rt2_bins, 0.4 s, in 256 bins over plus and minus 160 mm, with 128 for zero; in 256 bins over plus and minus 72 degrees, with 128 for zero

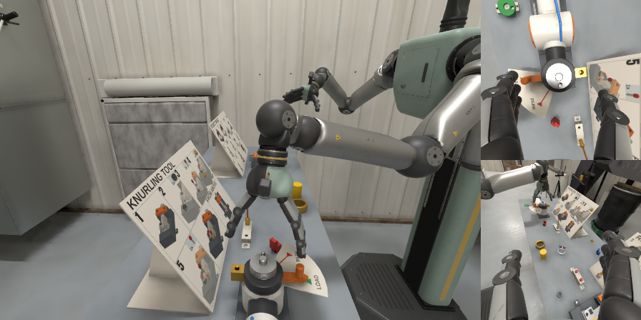R 506 -120 345, 42 83 -37, 91 -37 21, 126, tips 0 -75 145, 23 74 147, 0 74 147, -23 74 147. L 657 545 168, 8 28 -96, 98 -20 3, 126, tips 0 72 146, 23 -74 146, 0 -73 147, -23 -75 146. Base. Camera 657 925 475, 11 -93 -35, -99 -11 -3

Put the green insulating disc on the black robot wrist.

0 128 128 128 128 128 128 0 128 128 128 128 128 128 128 128 128 128 128 128 128 128 130 128 128 128 27 128 120 128 128 136 128 128 136 128 128 136 128 128 128 128
